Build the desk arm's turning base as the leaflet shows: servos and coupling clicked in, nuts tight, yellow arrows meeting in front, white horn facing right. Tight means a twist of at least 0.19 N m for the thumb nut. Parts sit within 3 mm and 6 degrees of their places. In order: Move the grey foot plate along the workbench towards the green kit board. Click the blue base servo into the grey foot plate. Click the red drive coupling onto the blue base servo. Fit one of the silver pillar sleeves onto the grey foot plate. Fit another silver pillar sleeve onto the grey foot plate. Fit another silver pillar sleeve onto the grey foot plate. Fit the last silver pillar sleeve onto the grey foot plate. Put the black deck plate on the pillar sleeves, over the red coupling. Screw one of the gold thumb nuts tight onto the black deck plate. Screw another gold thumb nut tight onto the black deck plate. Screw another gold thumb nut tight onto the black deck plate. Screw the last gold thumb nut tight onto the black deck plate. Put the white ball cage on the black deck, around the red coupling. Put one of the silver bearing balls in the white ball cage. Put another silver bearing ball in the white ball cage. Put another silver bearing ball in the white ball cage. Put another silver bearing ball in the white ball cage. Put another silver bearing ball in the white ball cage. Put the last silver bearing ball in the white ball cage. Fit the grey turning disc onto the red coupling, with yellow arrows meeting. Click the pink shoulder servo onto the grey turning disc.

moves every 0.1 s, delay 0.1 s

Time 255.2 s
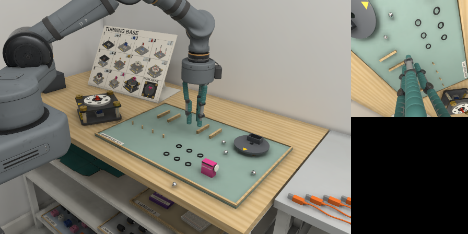C526 R523611479499600500454499411027e477511462

R540508482
R530508487e522518492
R519508492e513515495
R509506496e505507497
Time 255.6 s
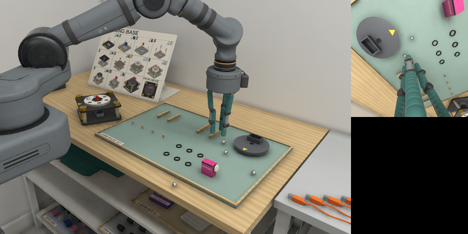C526 R538614472499600500454500411027e488518458

R504503498
R501501500500500499500
hold
hold
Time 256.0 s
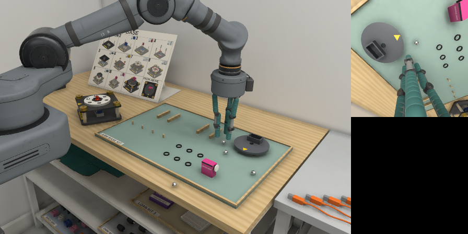C526 R540616472500600500454500411027e488519458

R500507501
R501515501
R501517501
R501513501
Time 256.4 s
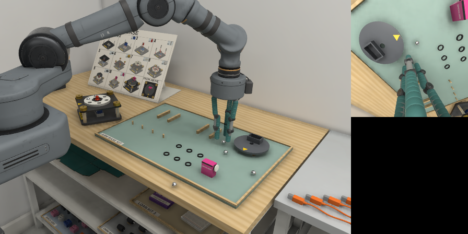C526 R540620472500600500454500411027e489522458

R500507500
hold
hold
R500499501500500500474
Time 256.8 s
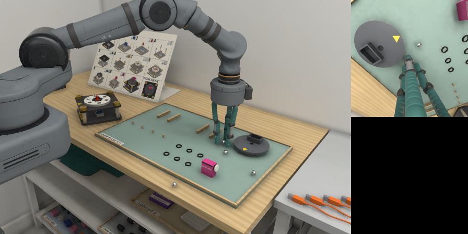C526 R540622472500600500454500411027e489523458

hold
R500500500
hold
hold
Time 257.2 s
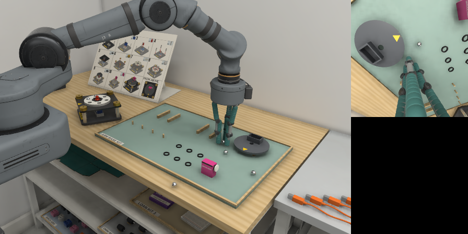C526 R540622472500600500454500411014e489523458

hold
hold
hold
R500498500
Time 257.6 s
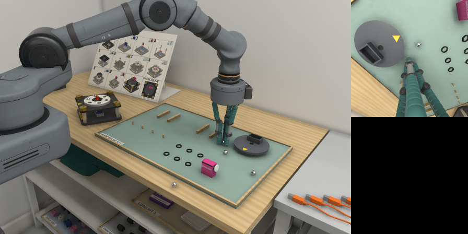C526 R540622472500600500454500411012e489523458

R498490501500498500500
R492480503500495500500
R477476509500494500500
R463478515500493500500
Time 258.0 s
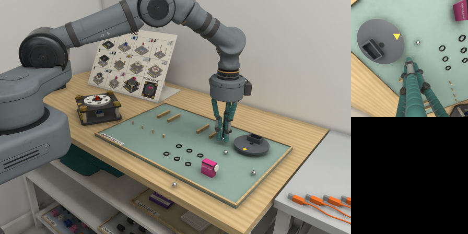C526 R538616473500600501458501409012e484517459

R453484519499492500500
R449489520499492501500
R448493520499492501500
R448493520499492501500
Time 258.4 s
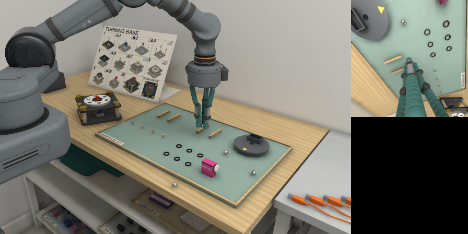C526 R518610481501600501469501405012e467507464

R448493520499493501500
R448493521499493501500
R448494521500492501500
R448493520500492501500e462489506
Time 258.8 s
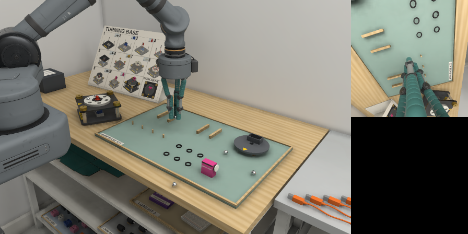C526 R495607490501600500479500402012e450500467

R448493520500492501500e463493506
R448493521499492501500
R449493521499493501500
R448494521500493501500
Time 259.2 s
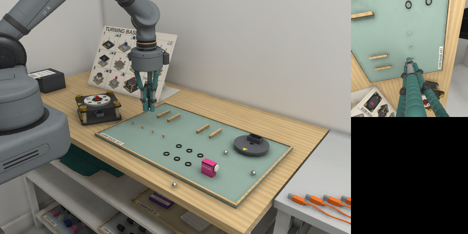C526 R473604499501600500491500400012e434496470

R448493520500492501500
R448493520500492501500
R449493521500492501500
R448494521500492501500
